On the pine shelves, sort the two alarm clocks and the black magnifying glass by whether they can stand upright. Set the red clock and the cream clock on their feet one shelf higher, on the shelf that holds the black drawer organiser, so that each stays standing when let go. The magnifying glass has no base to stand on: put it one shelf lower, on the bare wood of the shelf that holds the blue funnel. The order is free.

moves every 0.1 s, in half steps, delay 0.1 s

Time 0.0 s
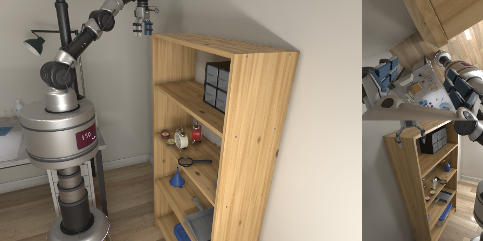C524 R444534644500600500468500405120e399514590

hold
R500500496501498502500
R502502490502494504500
R503506479503488507500
R502508468508482512500
R501512455510476515500
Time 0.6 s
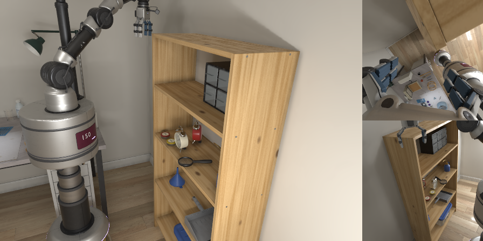C524 R444535641497600502473501404120e398511586

R500514445510472517500
R498518436510468517500
R497520430512466516500
R499526420510466511500
R503534414509466505500
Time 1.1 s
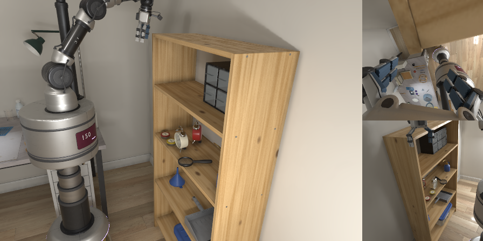C524 R444540627482598509498509400120e395500572

R514548413506470495500
R525560414503476488500
R539570419500484478500
R548576426499490470500
R551578431498494463500
